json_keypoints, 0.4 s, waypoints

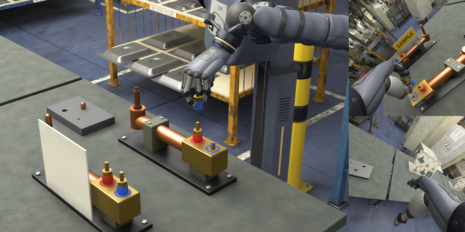R 473 -224 334, 0 0 -100, 100 0 0, 96, tips 15 -12 123, 21 106 124, 4 106 125, -13 107 122, -28 104 102. L 387 502 218, 4 1 -100, -97 -23 -5, 16, tips 15 -31 124, 24 -61 126, 6 -63 125, -10 -43 56, -22 -42 51. Camera 861 1681 822, -29 -84 -46, -94 34 -1
{"right": {"points": [473.4, -224.3, 454.2, 415.2, -224.2, 334.3, 531.2, -224.2, 334.1], "thumb": [14.9, -12.0, 123.1], "index": [21.1, 105.6, 124.2], "middle": [3.9, 106.3, 125.3], "ring": [-12.5, 106.7, 121.6], "little": [-28.2, 104.3, 102.2]}, "left": {"points": [381.9, 500.2, 338.0, 369.5, 497.4, 217.3, 404.9, 505.7, 218.9], "thumb": [14.8, -30.8, 124.1], "index": [23.7, -61.3, 125.6], "middle": [6.2, -62.9, 124.9], "ring": [-10.4, -42.8, 55.9], "little": [-21.8, -41.7, 51.0]}}

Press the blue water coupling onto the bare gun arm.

{"right": {"points": [473.9, -224.2, 453.9, 415.7, -224.2, 334.0, 531.7, -224.1, 333.8]}, "left": {"points": [361.2, 544.9, 286.4, 355.5, 543.8, 166.1, 375.9, 550.2, 167.0], "thumb": [17.3, -50.2, 117.6], "index": [22.1, -51.5, 122.6], "middle": [6.1, -54.8, 121.7], "ring": [-10.5, -43.5, 55.9], "little": [-21.4, -41.6, 51.0]}}
